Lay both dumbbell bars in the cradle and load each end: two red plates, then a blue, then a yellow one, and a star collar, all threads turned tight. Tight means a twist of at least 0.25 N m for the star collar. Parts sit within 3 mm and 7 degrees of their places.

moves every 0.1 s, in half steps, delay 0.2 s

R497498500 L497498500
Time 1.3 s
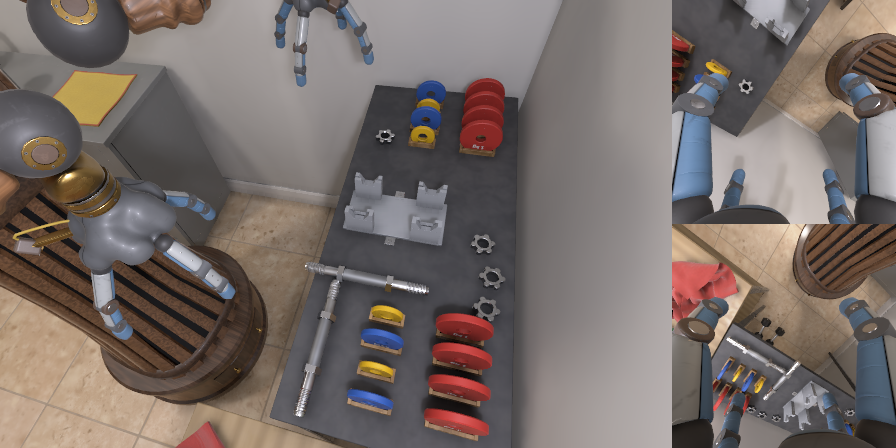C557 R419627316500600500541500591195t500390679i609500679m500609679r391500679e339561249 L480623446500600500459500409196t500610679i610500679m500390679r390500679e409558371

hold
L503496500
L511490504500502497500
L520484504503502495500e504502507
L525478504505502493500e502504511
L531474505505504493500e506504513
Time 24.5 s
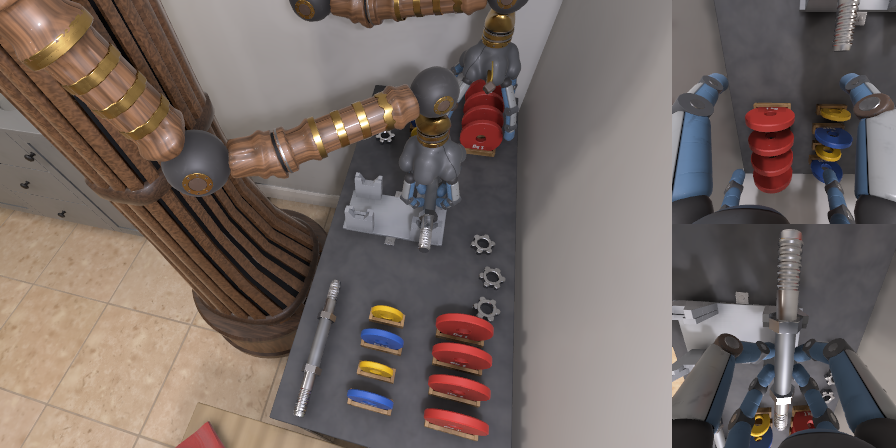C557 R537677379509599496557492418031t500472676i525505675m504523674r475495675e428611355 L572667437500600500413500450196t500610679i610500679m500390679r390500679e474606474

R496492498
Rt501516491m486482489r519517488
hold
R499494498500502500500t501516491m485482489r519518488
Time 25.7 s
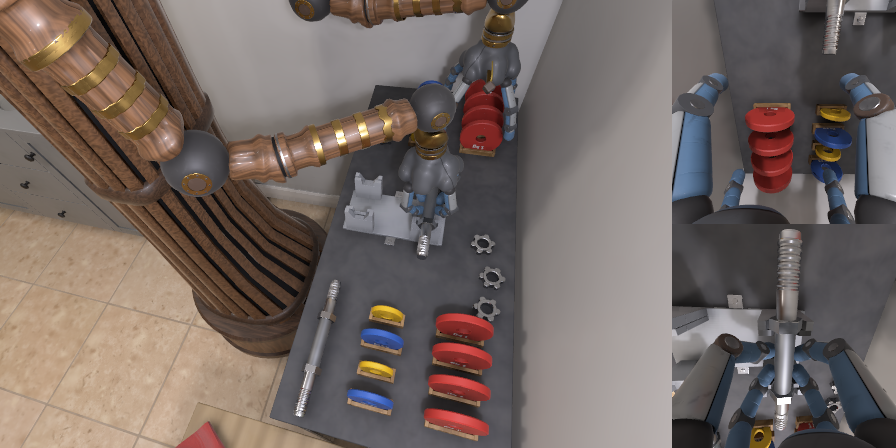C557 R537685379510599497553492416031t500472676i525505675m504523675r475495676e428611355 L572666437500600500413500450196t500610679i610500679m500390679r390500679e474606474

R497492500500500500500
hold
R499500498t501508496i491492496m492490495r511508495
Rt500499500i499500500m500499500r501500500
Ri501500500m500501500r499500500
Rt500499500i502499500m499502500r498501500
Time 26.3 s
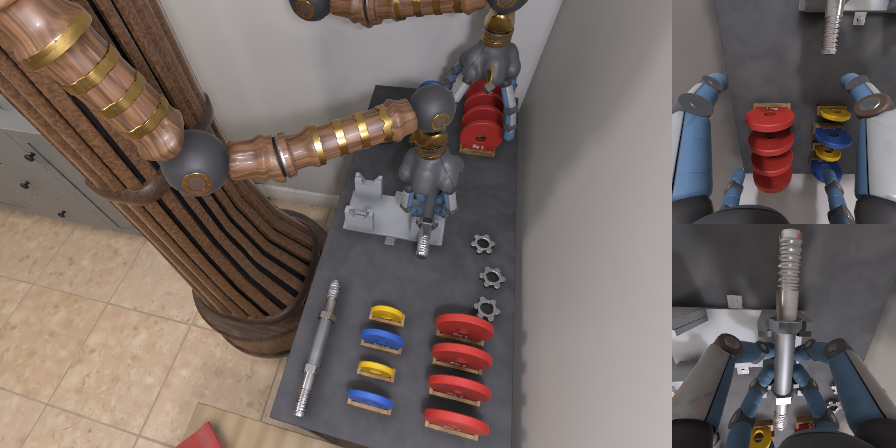C557 R537685379510599497553492416032t500472676i525505675m504523675r475495676e428611355 L572666437500600500413500450196t500610679i610500679m500390679r390500679e474606474

Rt500499500i502499500m499503500
Rm499502500r499502500
Rt500500499i501499500
Rr499502500
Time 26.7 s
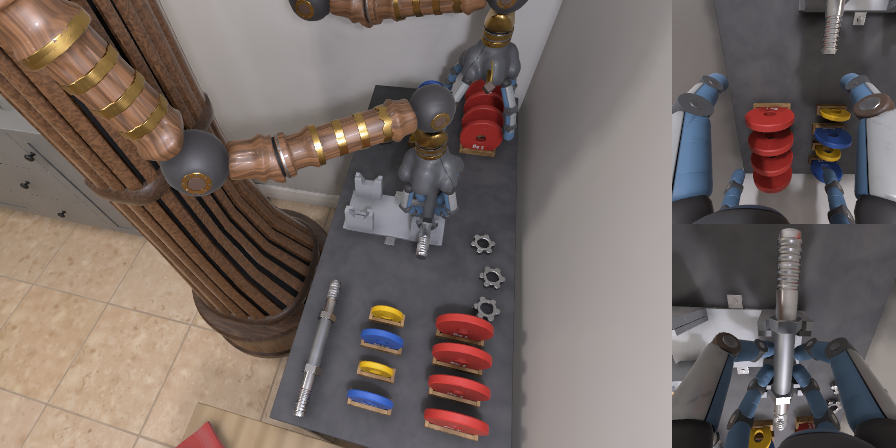C557 R537685379510599497553492416037t500469677i527505676m505526675r472494676e428611355 L572666437500600500413500450196t500610679i610500679m500390679r390500679e474606474

R497494500r500502499
R497486500r500503499
R497472500
R497458497
R497458497i501500500m499501500r500501500
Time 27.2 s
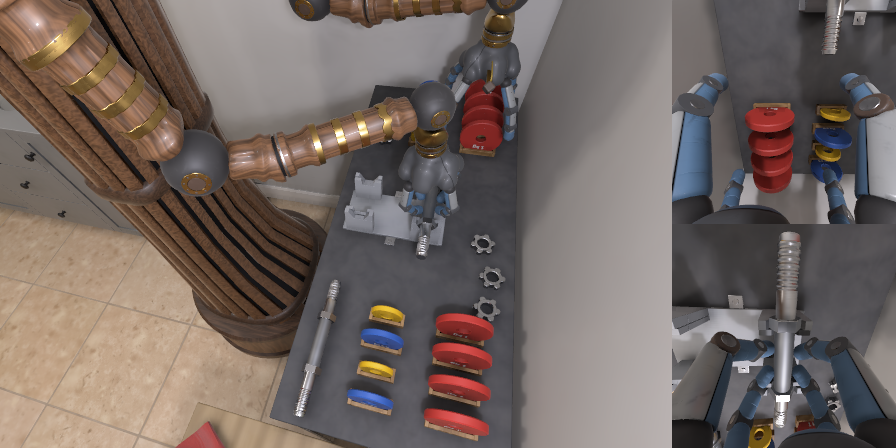C557 R537683379510599497553492416038t500469676i528505676m504526675r471496676e428611355 L572666437500600500413500450196t500610679i610500679m500390679r390500679e474606474

R497468500t500498502i504498502m498505502r496501502
R497480500t500497502i506497502m497507503r495502502
Rt500496502i506496502m497507503r494502502
Ri504497502m498505502r496502502
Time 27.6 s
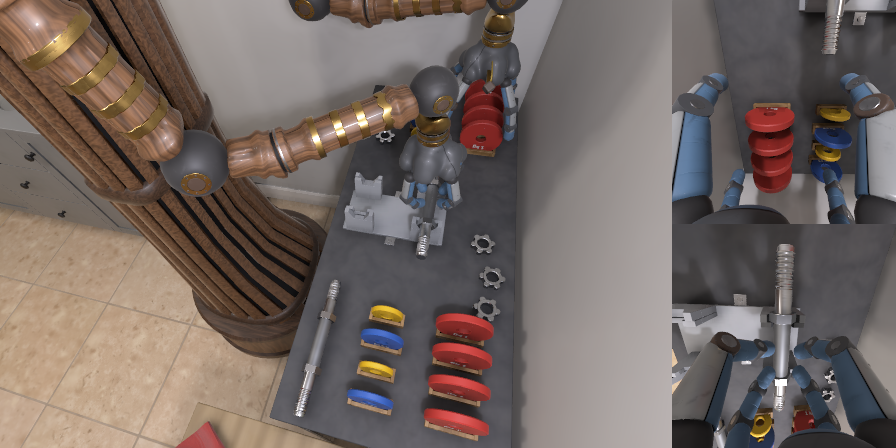C557 R537675379510599497553492416041t500468677i530504676m503529676r470498676e428611355 L572666437500600500413500450196t500610679i610500679m500390679r390500679e474606474

Rt500498501i503498501
Rm499502501
R491496492t500494500i506500500m499506500r494500500
R480494480t500495500m499506500
R462490459501500502500m500505500
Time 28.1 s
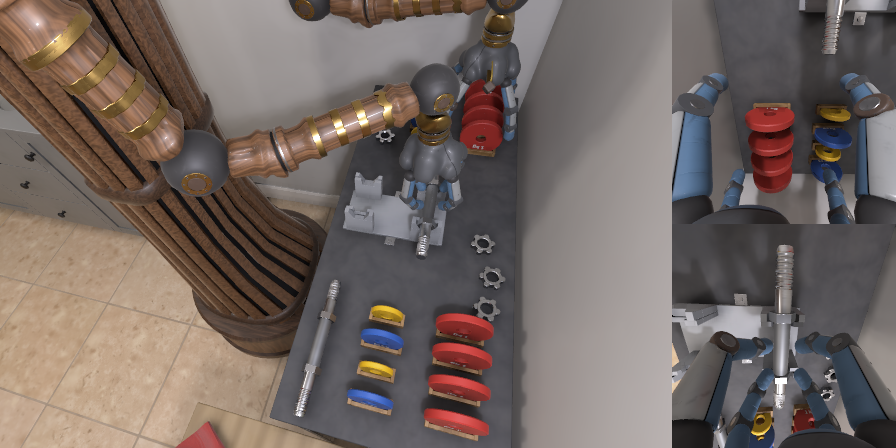C557 R537675379510599497553492416050t500465679i535500678m501535678r465500679e428611355 L572666437500600500413500450196t500610679i610500679m500390679r390500679e474606474

R439486434500500503500
R425482414500498503500
R417482408501498504500
R415486407
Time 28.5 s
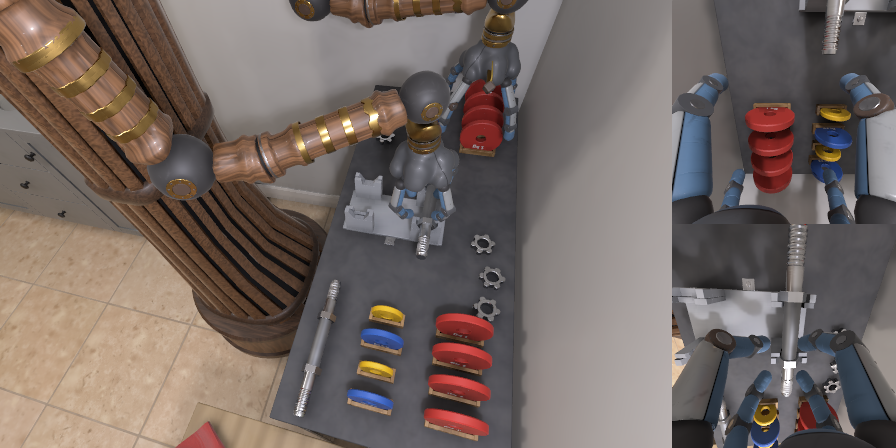C557 R529673371509600497553493416061t500460679i540500678m500540678r459500679e420613355 L572666437500600500413500450196t500610679i610500679m500390679r390500679e474606474

R414492405500498506500
R416498404
R416500404500500506500
R415502407500500506500
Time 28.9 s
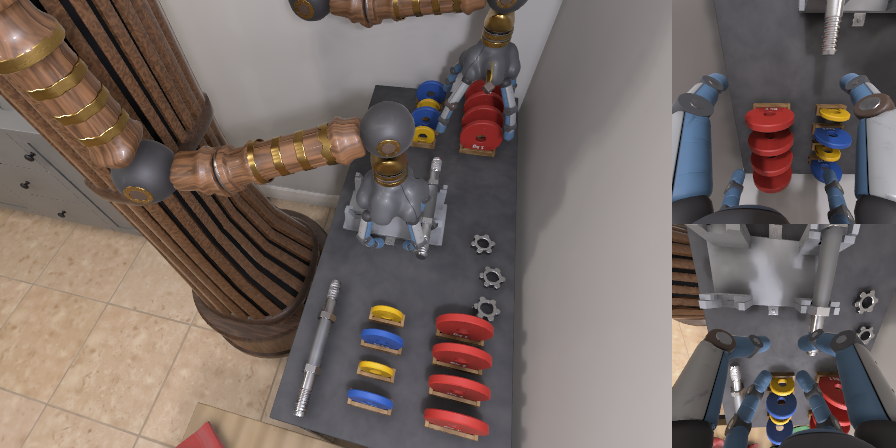C557 R511670351507600499555495417061t500460679i540500678m500541679r459500679e403616357 L572666437500600500413500450196t500610679i610500679m500390679r390500679e474606474

R415508407498498504500
R417520408498498504500
R419534411500498506500e473498518
R425546414
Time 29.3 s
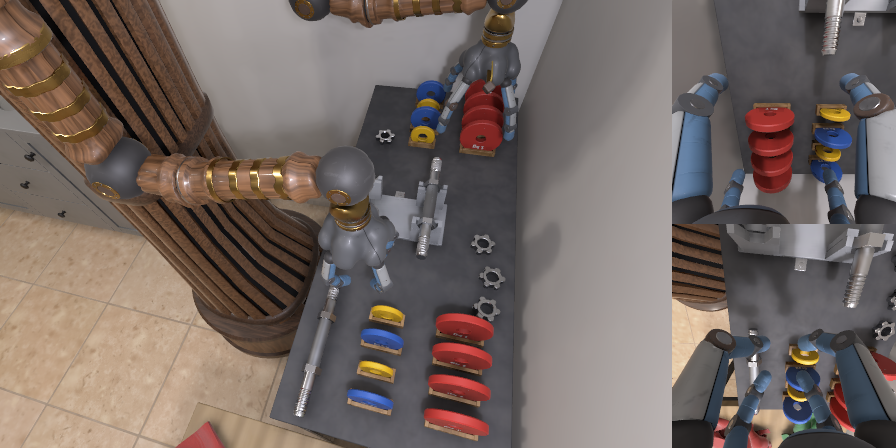C557 R493671330505600499556497417061t500460679i540500678m500541679r459500679e390616360 L572666437500600500413500450196t500610679i610500679m500390679r390500679e474606474

R426554419500500506500
R436556431
R452554449
R471546470498500501500
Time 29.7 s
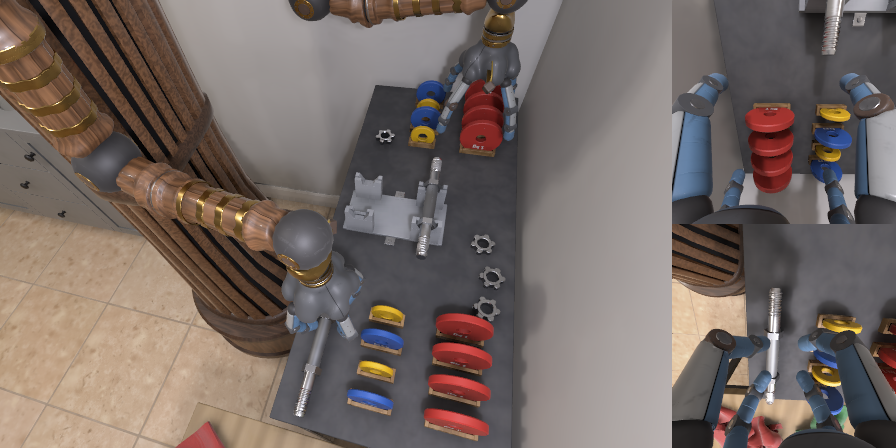C557 R476680312501600500557499418061t500460679i540500678m500541679r459500679e385615364 L572666437500600500413500450196t500610679i610500679m500390679r390500679e474606474

R487532488
R496518498
hold
hold
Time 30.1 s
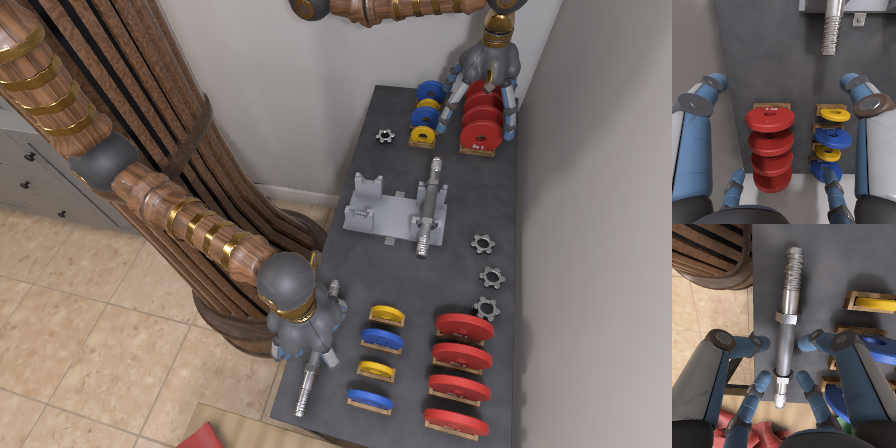C557 R469690304500600501557500418061t500460679i540500678m500541679r459500679e384615364 L572666437500600500413500450196t500610679i610500679m500390679r390500679e474606474

hold
hold
R500506500
R501516502
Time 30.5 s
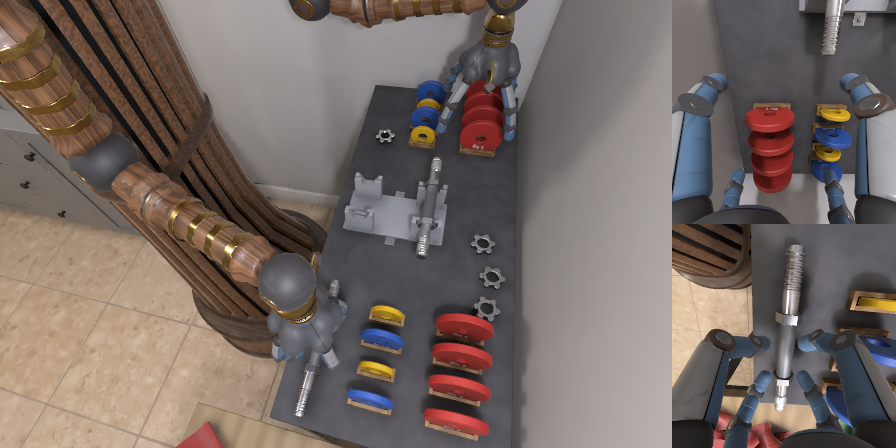C557 R469691304500600500557500418061t500460679i540500678m500541679r459500679e384615364 L572666437500600500413500450196t500610679i610500679m500390679r390500679e474606474

R503528500
R503536500
R500532500
R500520500
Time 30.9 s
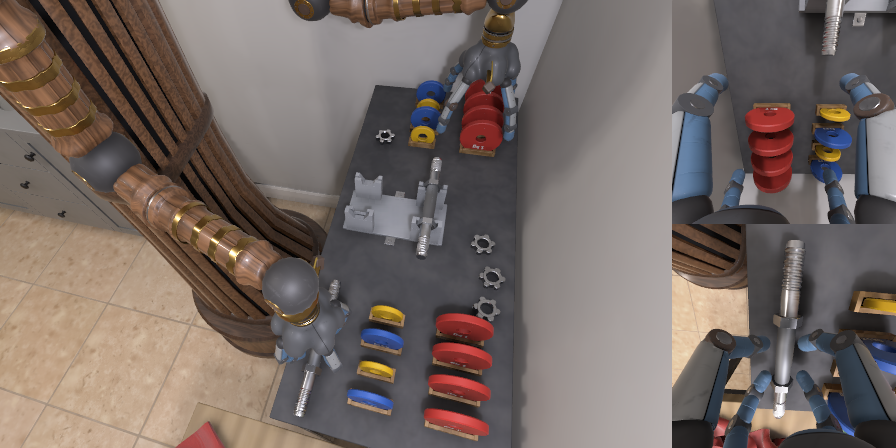C557 R470696304500600500557500418061t500460679i540500678m500541679r459500679e384615363 L572666437500600500413500450196t500610679i610500679m500390679r390500679e474606474

R500508500
hold
hold
Rt500502500i498500500m500498500r502500500
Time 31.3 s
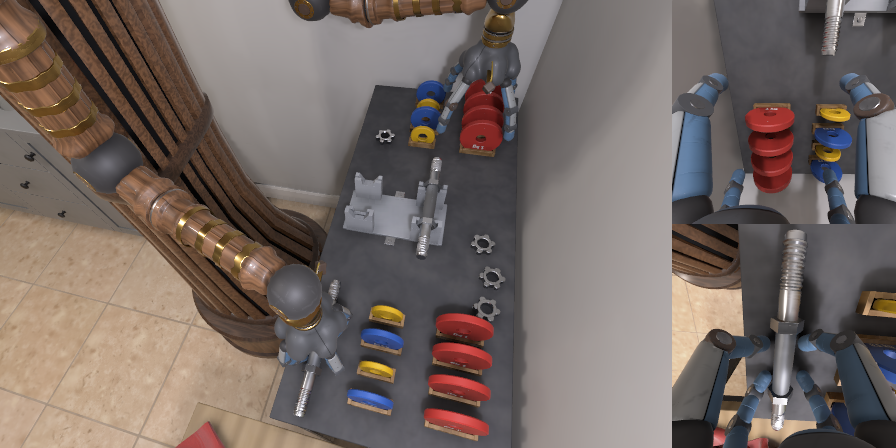C557 R470700304500600500557500418061t500460679i540500678m500541679r459500679e385615363 L572666437500600500413500450196t500610679i610500679m500390679r390500679e474606474

Rt500508500i492500500m500492500r508500500
Rt500511500i489500500m500489500r511500500
Rt500511500i489500500m500489500r512500500
Rt500500499i499500499m500499499r502500499
Rt500504496i491500494m500492495r510501494
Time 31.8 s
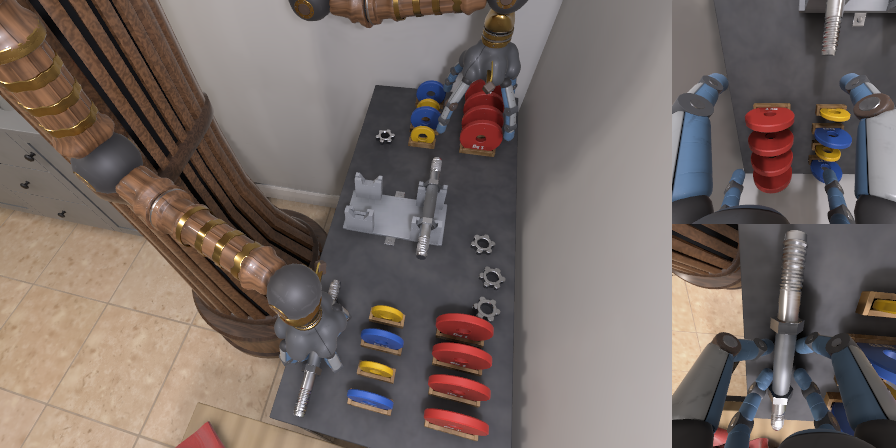C557 R470700304500600500557500418045t500469679i533500679m500533679r466499679e385615363 L572666437500600500413500450196t500610679i610500679m500390679r390500679e474606474

Rt500511492i480499488m500483489r520501488
Rt500516491i474499485m500476486r527501485
Ri477497488m499480489r524503487
R500486500i481494490m497483491r520506490
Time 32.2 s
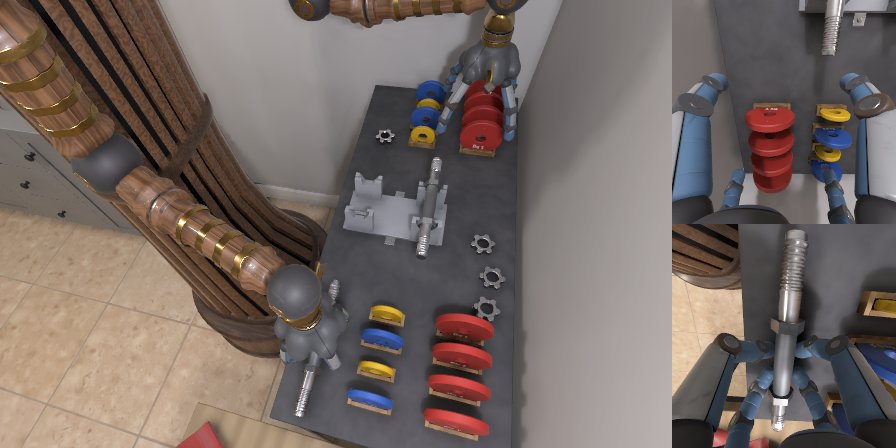C557 R470700304500600500557500418034t500472676i528503676m501526675r471497676e385615363 L572666437500600500413500450196t500610679i610500679m500390679r390500679e474606474

R500472503i483492491r518508491
R502452511m495483491
R507436526i482491490r517508490
R516422555i482490490m494483490r518509489
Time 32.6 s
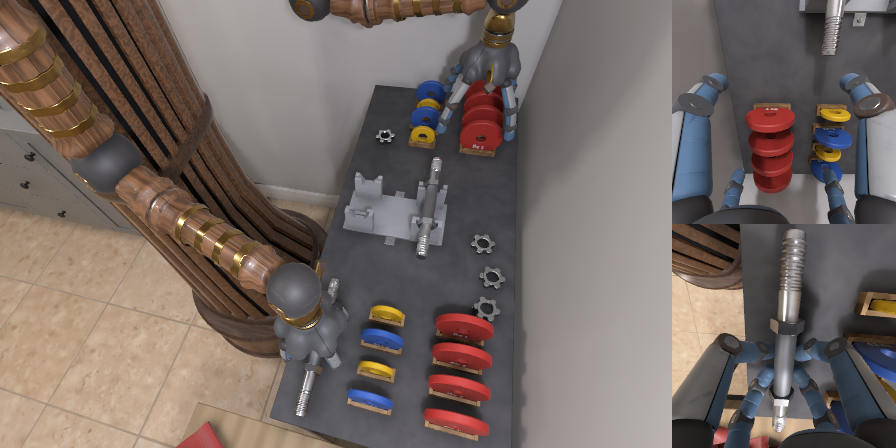C557 R470698305500600500557500418032t500473675i526505675m503525674r474495675e385615363 L572666437500600500413500450196t500610679i610500679m500390679r390500679e474606474

R526422584
R533428604
R534434611t500513493i482489490m493483490r517510490
R534442614
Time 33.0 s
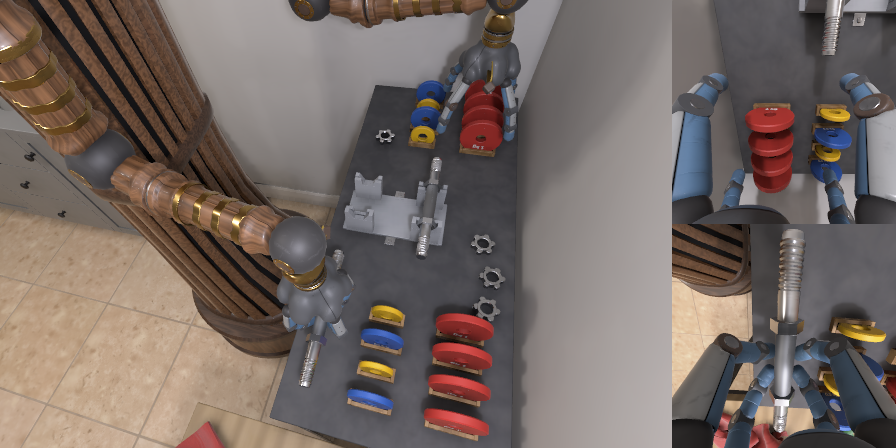C557 R475683318500600500557499418032t500473675i526504675m503525674r474496675e382614365 L572666437500600500413500450196t500610679i610500679m500390679r390500679e474606474

R535454618i482487490m492483491r517511490
R536470620
R539482623
R537490624
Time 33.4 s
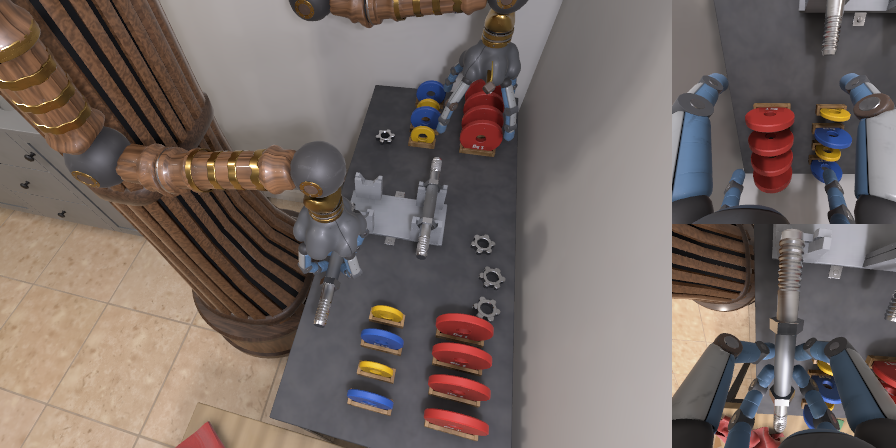C557 R483673343500600499557499418032t500473675i526504675m503525674r474496675e381614366 L572666437500600500413500450196t500610679i610500679m500390679r390500679e474606474

R540492624i482486489m491483490r517512490
R537494624
R538496619i482485489m490483490r517513490
R529504597
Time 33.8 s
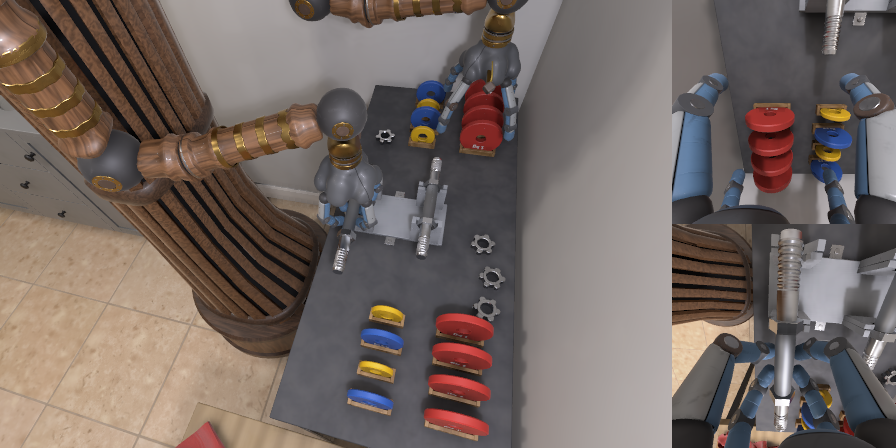C557 R492673370500600499557499418033t500473675i526504675m503525675r474496675e387615364 L572666437500600500413500450196t500610679i610500679m500390679r390500679e474606474

R521514569
R510516536t501514493i482484489m489483490r517514490
R504512510
R500504497
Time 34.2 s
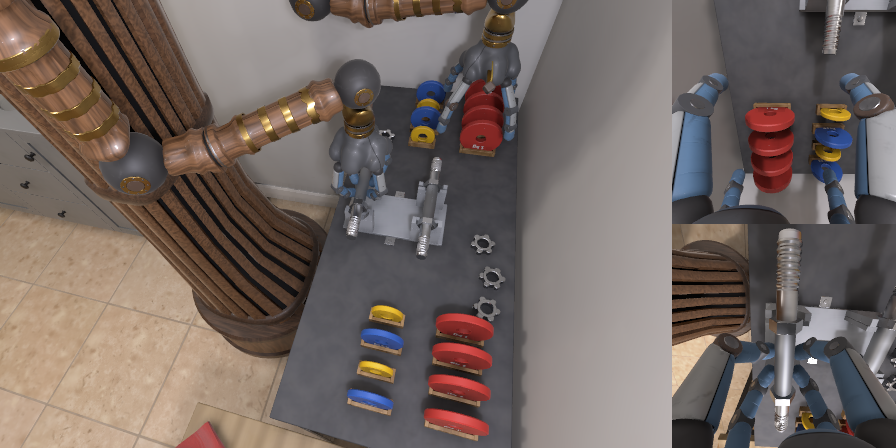C557 R498677390500600499557499418033t500472675i526503675m503525675r474496675e397616361 L572666437500600500413500450196t500610679i610500679m500390679r390500679e474606474

Rt501514492i482483489m488483490r517515490
hold
hold
Rt501515492i482482489m487483490
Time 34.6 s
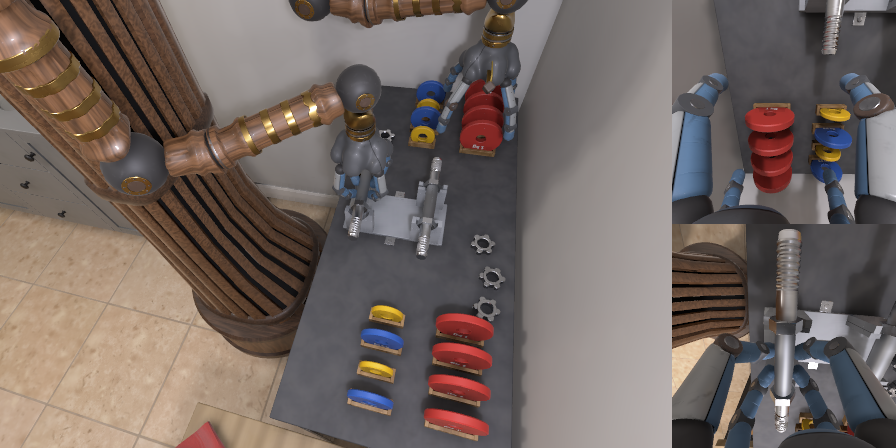C557 R498679390500600500557500418033t500472676i526503675m503525675r474497675e398616361 L572666437500600500413500450196t500610679i610500679m500390679r390500679e474606474

hold
Rt501515492m486483490r517516489
R499490498
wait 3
R497496497500502500500t501515492m485483490r517517489
R497500497500506500500
R497506497500508500500
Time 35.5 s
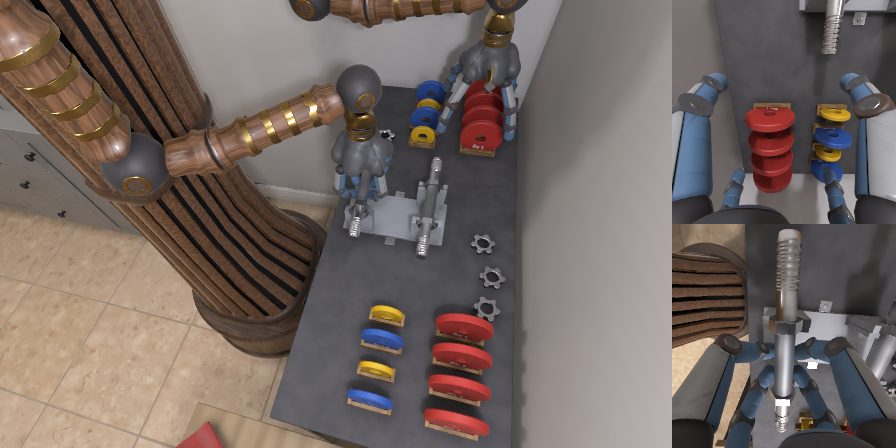C557 R498679390500600500557500418033t500473676i526503675m503525675r474497675e398616361 L572666437500600500413500450196t500610679i610500679m500390679r390500679e474606474

R497510497500506500500t501515491m484482489r518518489
R497512497t501515491
R497512500t501515491m483482489
R497508500t501515492
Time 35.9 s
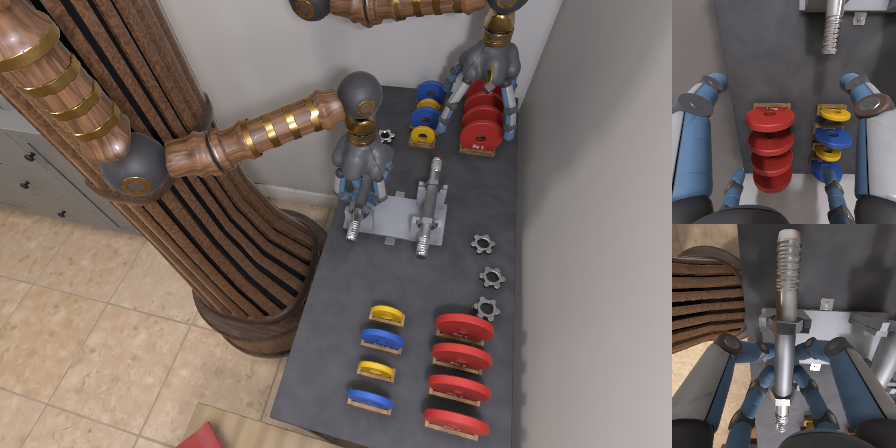C557 R498682389500600500553500415033t500473675i526503675m503525675r474497675e398616361 L572666437500600500413500450196t500610679i610500679m500390679r390500679e474606474

R499504498t501514493
R499502498t501514493i483481490m483481488
Rt501514492
Rt501514492
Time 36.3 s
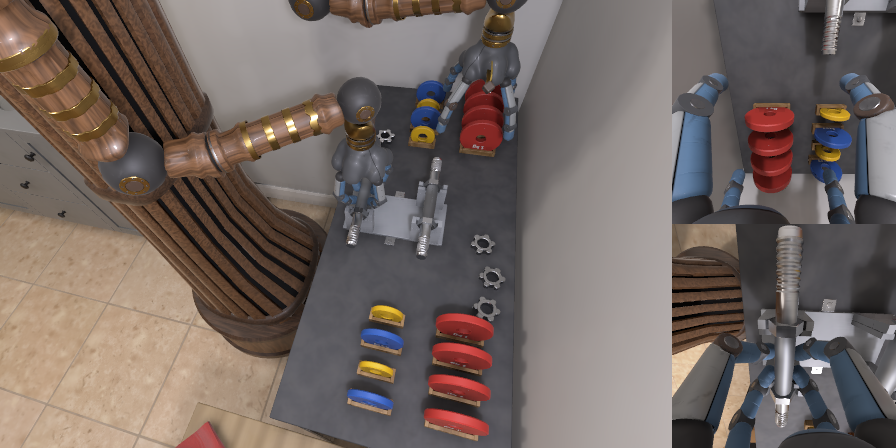C557 R498684390500600500553500415033t500473675i526504675m502526675r473497676e397616361 L571666437500600500413500450196t500610679i610500679m500390679r390500679e474606474

Rt501514492
Rt502514492m482482489
Rt502515492
R499494498499500498500t502515492
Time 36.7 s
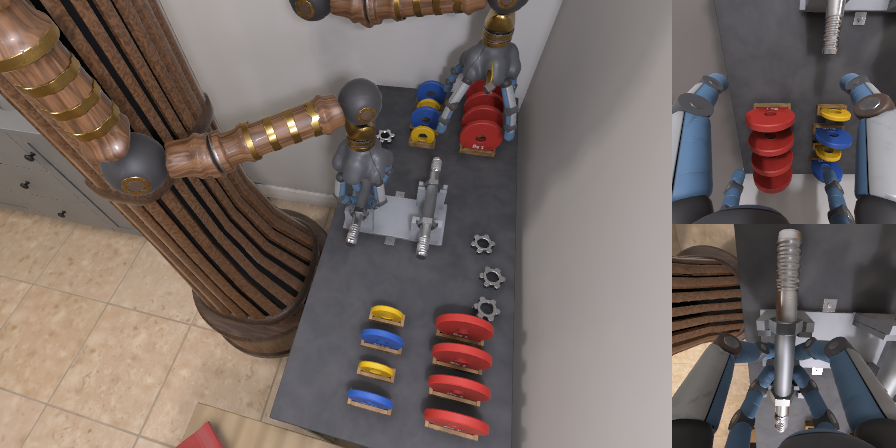C557 R498685389500600500553500415033t500473675i526503675m503525675r474497676e398616361 L572666437500600500413500450196t500610679i610500679m500390679r390500679e474606474

R499496498497500500500t502515492
R499496498496500501500t502515492
R499498498496500501500t502515492
R499498498496500501500t502515492
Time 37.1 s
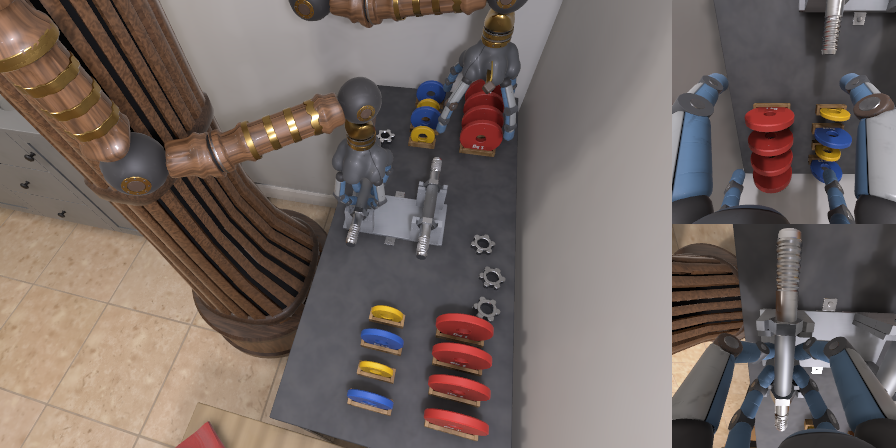C557 R498685389500600498553498415033t500473675i526503675m503525675r474497676e398616361 L572666437500600500413500450196t500610679i610500679m500390679r390500679e474606474

Rt502514492
Rt502514492
Rt502514492
Rt502514492
R499504498t501511495i486490493m491485492r515510492
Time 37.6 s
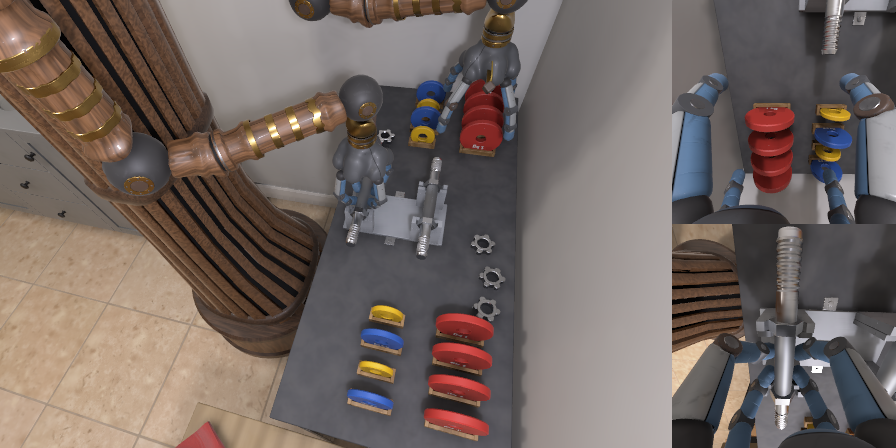C557 R498685390499600496553497415033t500473675i526503675m502525675r474497676e399616361 L572666437500600500413500450196t500610679i610500679m500390679r390500679e474606474

Rt500504498i495496498m496495498r505504498
Rt500499500i501500500m500501500r499500500
R499496498t500499500
R499486498i501499500m499501500
R499468498r500502500
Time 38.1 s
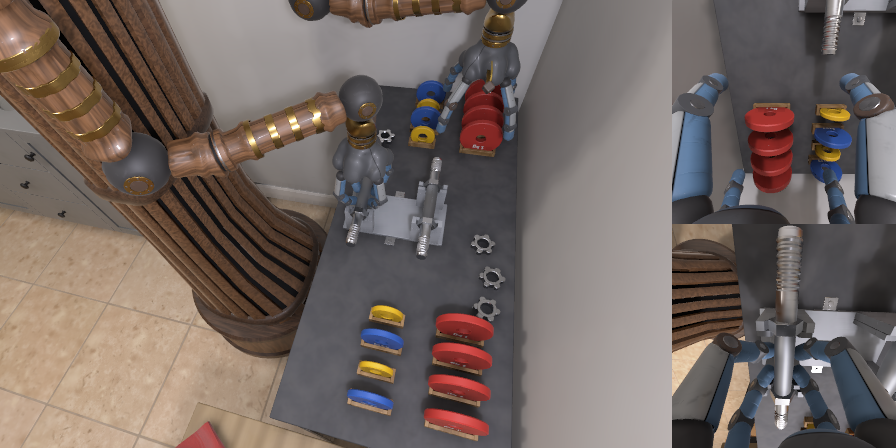C557 R498685389499600496553497415035t500471676i527504675m504526675r473495676e399616361 L572666437500600500413500450196t500610679i610500679m500390679r390500679e474606474

R497454500
R496460501
R494474500t500498501i503499502m499504502r496501501
R497488500t500496503i505498503m498506503r495502502
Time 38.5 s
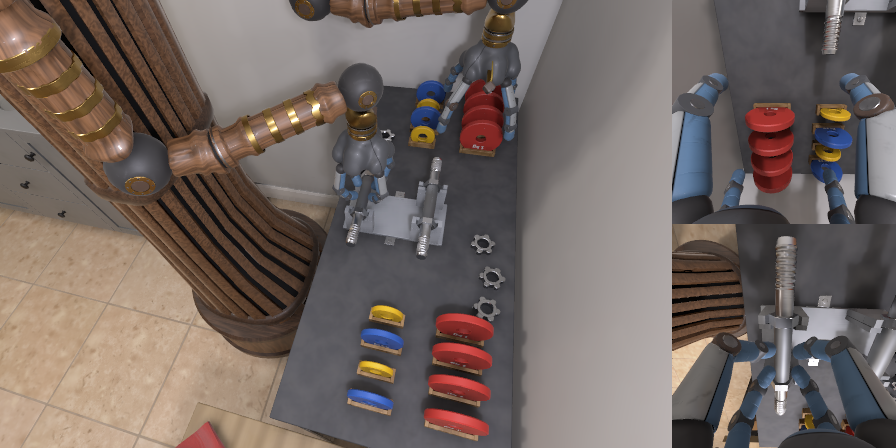C557 R499678389499600496553497415036t500471675i528503675m503527675r472497676e399616361 L572666437500600500413500450196t500610679i610500679m500390679r390500679e474606474

R497496500t500495503i506498503m498507503r494502502
Rt500496502i505498502m499505502
Rt500497501i504499501m499504501r497501501
R497498497t500502501i499499501m499499501r501501501 Lt500497500i497500500m500503500r503500500
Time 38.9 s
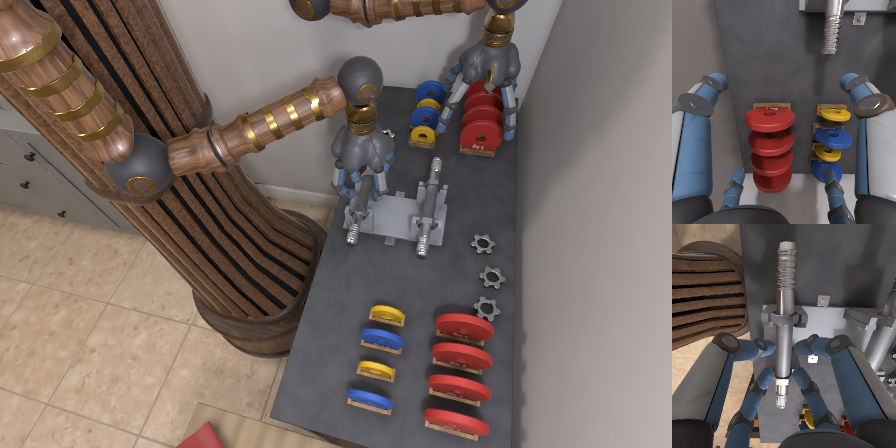C557 R498676389499600496553497415046t500467678i532501678m501532678r467499678e400616361 L572666437500600500413500450196t500610679i610500679m500390679r390500679e474606474

R504496489t500502499i497499499m499497499r502501499 L500500500t500492500i492500500m500509500r509500500
R510492478t500508497i488499496m500489496r511500496 L504500499t500488500i488500500m500512500r512500500
R520484459t500501500i499500500m500499500r501500500 L510502499t500490500i489500500m500511500r511500500
R529480442502502499500t500505499i493500498m500493498r507500498 L514506501t500492500i489500500m500511500r511500500
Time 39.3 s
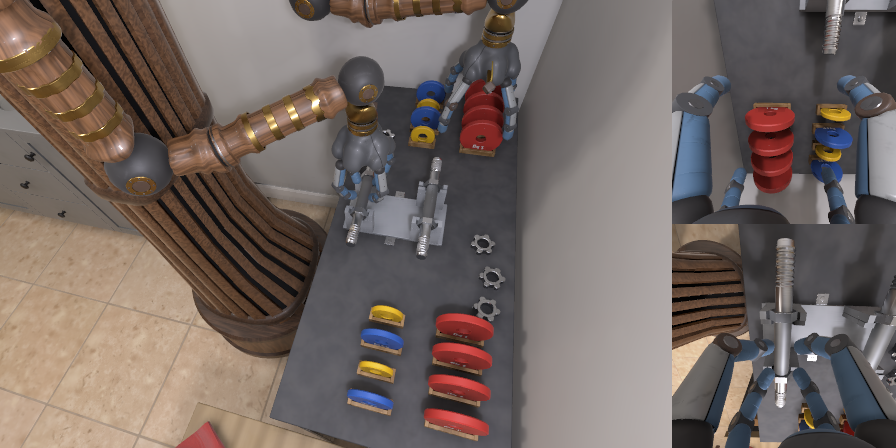C557 R499676388499600496553497415045t500468678i532500678m500532678r467500678e400616361 L572667437500600500413500450188t500604679i604500679m500397679r397500679e474606474

R535476434t500498501i504500502m500504502r497500502 L517506501t500495500i489500500m500511500r511500500
R536476431t500502499i497500499m500498499r502500499 L517506501t500495500i489500500m500511500r511500500
R537474430t500497501i504500502m500504502r496500502 L516506500t500494500i489500500m500511500r511500500
R537474430t500498501 L513508499t500493500i489500500m500511500r511500500
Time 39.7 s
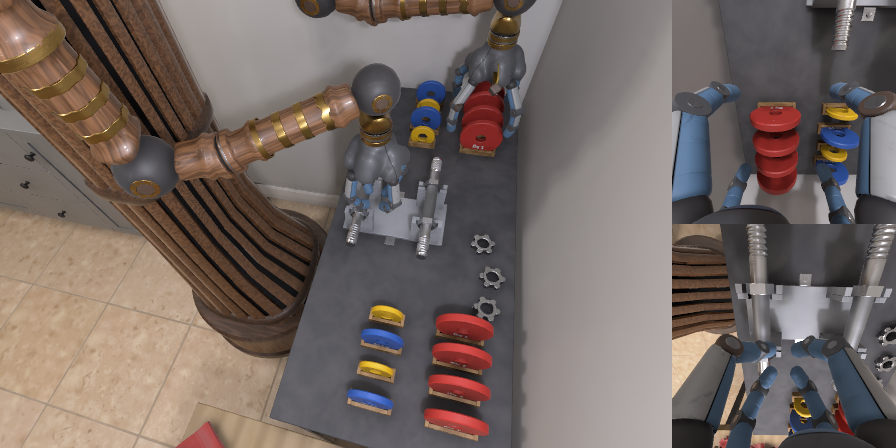C557 R506671376499600497552497415038t500471678i528500677m500528677r472500677e404616359 L576668438500600500413500450163t500593679i590500679m500411679r411500679e477604474

R536476431502502499500 L511506501t500492500i489500500m500511500r511500500
R536480431r499500501 L507506499t500491500i489500500m500511500r512500500
R536486429 L502508499t500491500i488500500m500512500r512500500
R536490429500500500500 L497508500t500491500i488500500m500512500r512500500
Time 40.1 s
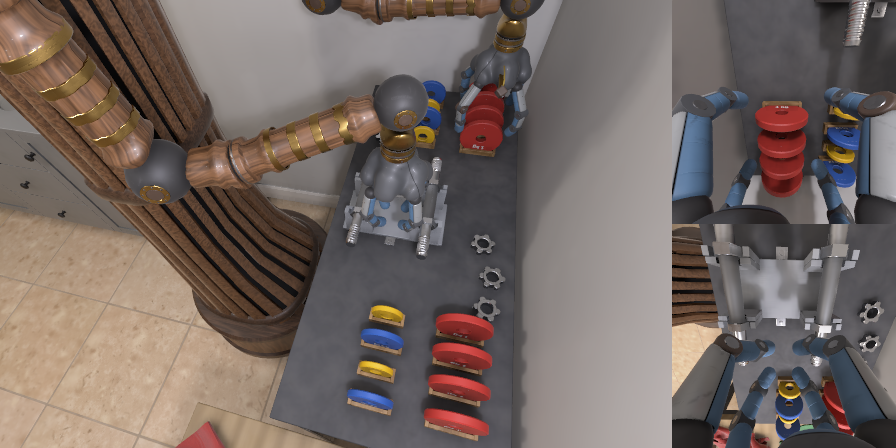C557 R514666361500600497551498414042t500469679i531500679m500531679r469500679e411615355 L579670438500600500413500450141t500585679i577500679m500424679r424500679e480603474

R539494429 L497508500t500491500i488500500m500512500r512500500
R539496429502502499500 L497508500t500491500i488500500m500512500r512500500
R537498427 L497508500t500489500i488500500m500512500r512500500
R537498427 L497508500t500488500i488500500m500512500r512500500
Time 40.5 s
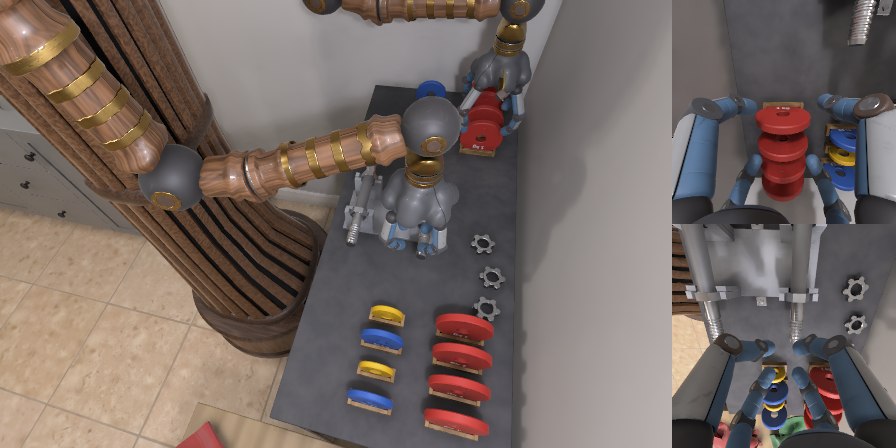C557 R523665345499600498551498414042t500469679i531500679m500531679r469500679e419613350 L579673438500600500413500450116t500573679i563500679m500437679r438500679e481602473

R536498429 L497508500t500488500i487500500m500513500r513500500
R537496430e545482460 L497508500t500488500i487500500m500513500r513500500
R537496430502502499500 L497508500t500487500i487500500m500513500r513500500
R537498427 L497508500t500487500i487500500m500513500r513500500
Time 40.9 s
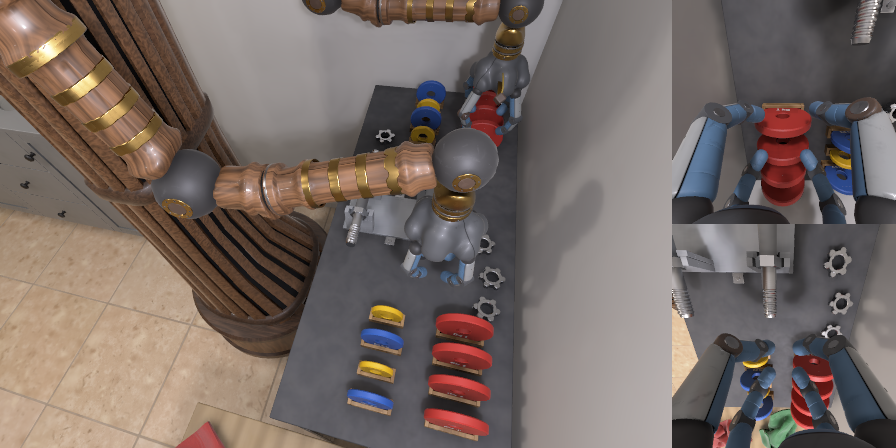C557 R532665329500600499551499414042t500469679i531500679m500531679r469500679e428611344 L579675438500600500413500450087t500559679i548500679m500452679r452500679e481603473

R537504433 L497508500t500487500i489500500m500507500r507500500
R534512436 L498510501t500487499i494500499m500506499r506500499
R526524448 L498510501t500487499i496500499m500504499r504500499
R518536463 L497508500t500496498i491500497m500510497r510500497
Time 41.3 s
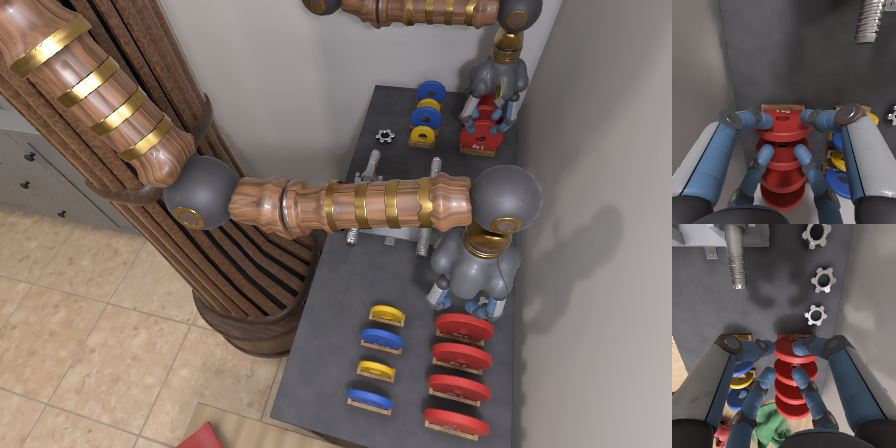C557 R540666314499600500550500413042t500469679i531500679m500531679r469500679e437606335 L579677438500600500413500450058t500542679i534500679m500465679r465500679e481603473

R510540481 L497508500t500499500i499500500m500502500r502500500
R503538495500502497500 L498508501t500499500
R498534501 L498506501t500492498i493500497m500507497r507500497
R497532503 L498506501t500500501i502500501m500499501r498500501
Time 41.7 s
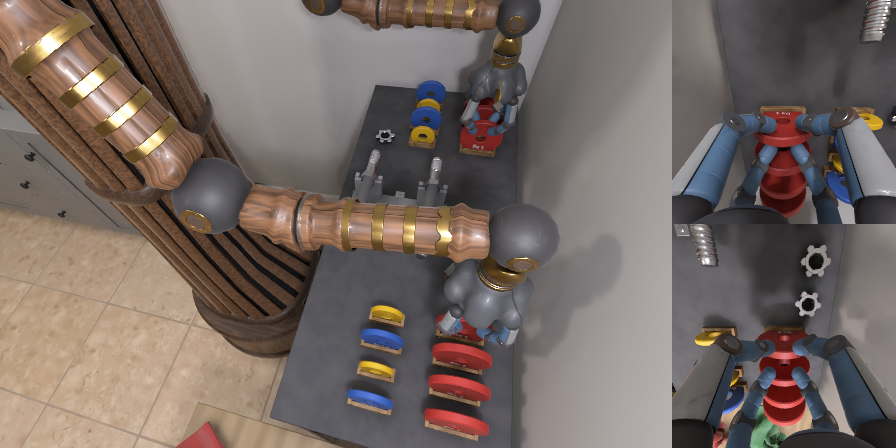C557 R544674307499600500550500413042t500469679i531500679m500531679r469500679e442603331 L579680437500600500413500450045t500535678i529500678m500471678r471500678e481603473

R497524500 L497506500t500501500i499500500m500501500r501500500
R497514500 L497504500t500496499i494500498m500506498r506500498
R497506500 Lt500498501i503500501m500497501r497500501
Lt500499501
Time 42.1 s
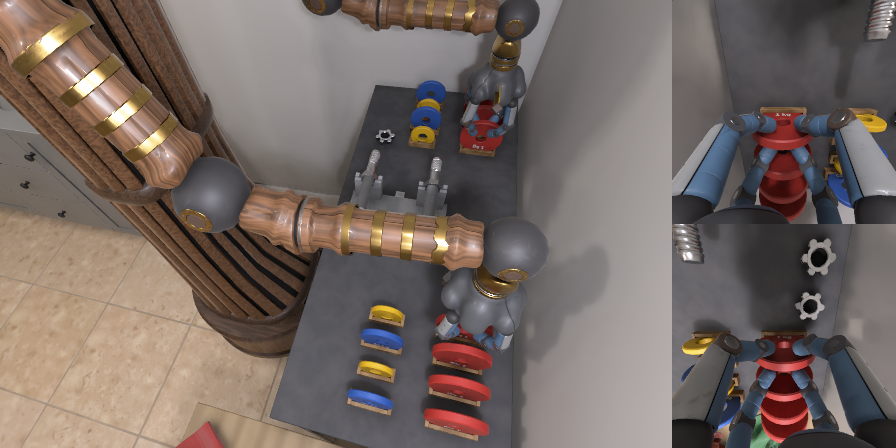C557 R544681307500600500549500413042t500469679i531500679m500531679r469500679e442603332 L579681437500600500413500450040t500532678i527500678m500473678r473500678e481603473

R498498501 Lr494500502
hold
hold
hold
L498498501
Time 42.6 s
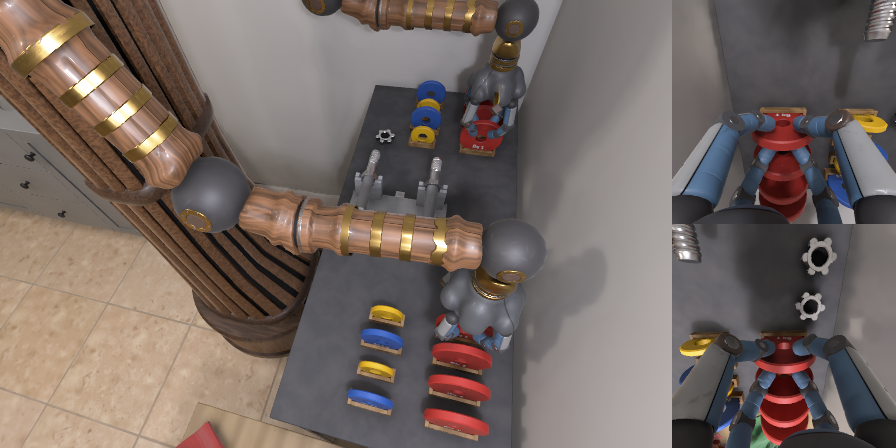C557 R544681307500600500549500413042t500469679i531500679m500531679r469500679e442603332 L579681438500600500413500450042t500531679i531500679m500469679r469500679e481603473

hold
L498498501
L498498501
hold
R498498501
R498498501500508500500t500505500i495500500m500495500r506500500 L498498501500490500500t500495500i495500500m500506500r505500500
R498498501500526500500t500511500i489500500m500489500r512500500 L498498501500474500500t500489500i489500500m500511500r511500500
R497498500500528500500t500512500i488500500m500488500r513500500 L497498500500472500500t500488500i488500500m500512500r512500500
R496498501500514500500t500509500r509500499 Li493500500
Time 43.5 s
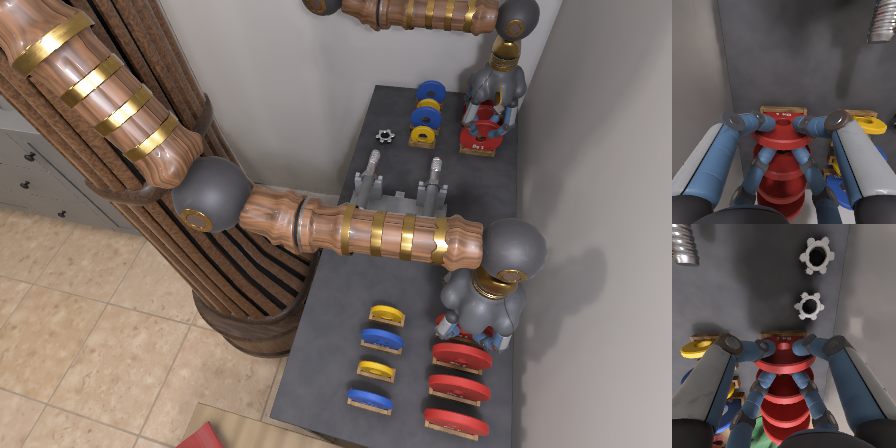C557 R544681307500600500545500411038t500471679i529500679m500529679r471500679e442603332 L580681438500600500416500445038t500528679i529500679m500471679r471500679e481603473

R497498500500504500500t500501498i493501495m500496496r507499495 Lt500499497i493499495m500505496r506501495
Rt500507493i483502488m500487490r517498488 Lt500494494i485498490m500511491r514502490
Rt500514489i474502481m500478484r527498481 Lt500488491i477498485m500519487r522502485
R498496501t500515490i475504483r525497483 Lt500486491i476497484m501520487r523503485
